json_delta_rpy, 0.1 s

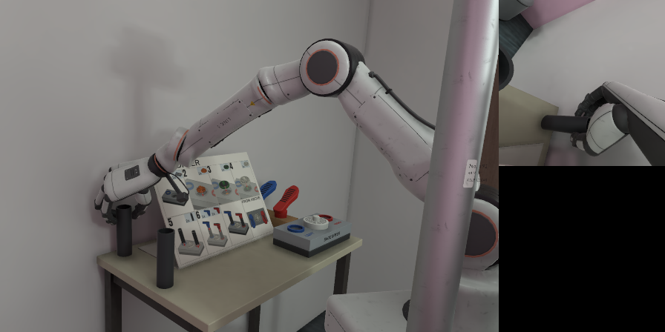R 638 593 124, 63 10 -77, -17 99 0, 34, tips 21 37 176, 34 93 178, 8 91 178, -14 58 82, -31 58 74. Camera -451 497 481, 96 -22 -19, -22 -97 6

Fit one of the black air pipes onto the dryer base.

{"arm": {"position": {"x": -5.3, "y": -1.2, "z": 12.9}, "grip": 0.14}}
